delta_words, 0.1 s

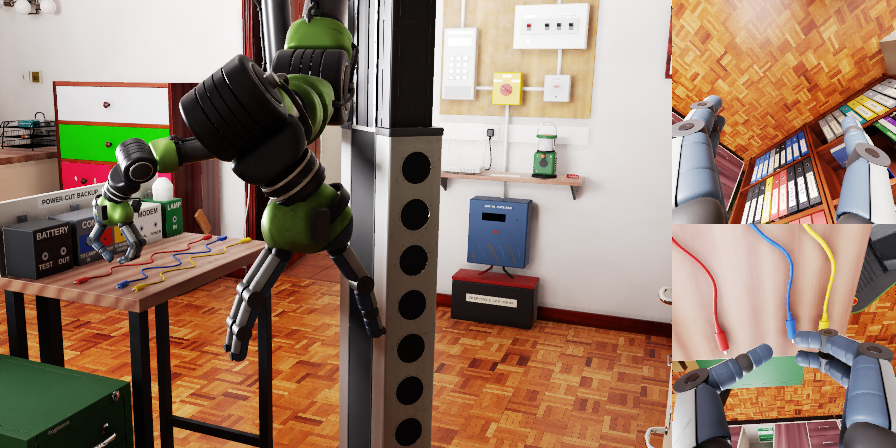R -474 406 1548, 4 100 -1, 94 -4 -35, 21, tips 0 -20 129, 12 18 131, -12 19 131. L -26 254 697, 0 100 0, 93 0 37, 126, tips 0 75 145, 12 -74 147, -12 -74 147. Base. Camera 1261, 0 20 98, 100 -1 0

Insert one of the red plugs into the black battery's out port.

R left 64 down 1 away 28 cw 3 close 1t500500500i500500500m500500500 L left 1 tipaway 0 B500500500
